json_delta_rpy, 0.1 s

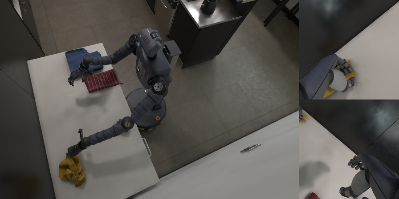R 607 -162 923, 17 9 -98, 97 18 19, 70, tips 15 5 124, 21 89 125, 4 89 125, -12 90 121, -27 90 109. L 781 337 796, 9 0 -100, -100 0 -9, 20, tips 15 -31 124, 21 -65 125, 4 -67 125, -13 -66 122, -28 -68 109. Base. Camera 481 687 2252, -26 -34 -90, -91 39 11

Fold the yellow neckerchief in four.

{"right": {"grip": 0.72}, "left": {"position": {"x": 1.3, "y": 0.3, "z": -0.1}, "grip": 0.10, "thumb": {"thumb_x": -1.5, "thumb_y": 16.4, "thumb_z": 6.1}, "index": {"index_x": 0.0, "index_y": -5.8, "index_z": 2.4}, "middle": {"middle_x": 0.0, "middle_y": 0.0, "middle_z": 1.5}}}
